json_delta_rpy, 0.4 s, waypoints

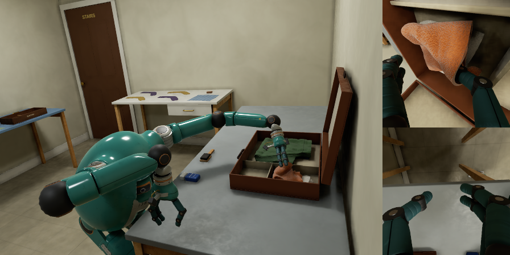R 432 -254 930, 0 -1 -100, -100 -8 0, 47, tips 0 -33 145, 12 31 147, -12 32 147. L 704 347 872, 38 -54 -75, 5 82 -57, 71, tips 0 9 146, 12 -79 144, -12 -79 144. Base. Camera 916 -888 1506, -47 82 -31, 88 46 -10

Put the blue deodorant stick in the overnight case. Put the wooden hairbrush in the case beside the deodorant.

{"right": {"position": {"x": -0.3, "y": 0.1, "z": 0.1}, "grip": 0.38, "thumb": {"thumb_x": 0.0, "thumb_y": -0.1, "thumb_z": 0.0}, "index": {"index_x": 0.0, "index_y": 0.2, "index_z": -0.1}, "middle": {"middle_x": 0.0, "middle_y": -0.2, "middle_z": 0.0}}, "left": {"position": {"x": 2.6, "y": 64.8, "z": 36.4}, "rotation": {"roll": 0.0, "pitch": -0.1, "yaw": 0.1}, "thumb": {"thumb_x": 0.0, "thumb_y": -0.1, "thumb_z": 0.0}, "index": {"index_x": 0.0, "index_y": 0.6, "index_z": 0.5}, "middle": {"middle_x": 0.0, "middle_y": 0.6, "middle_z": 0.0}}}
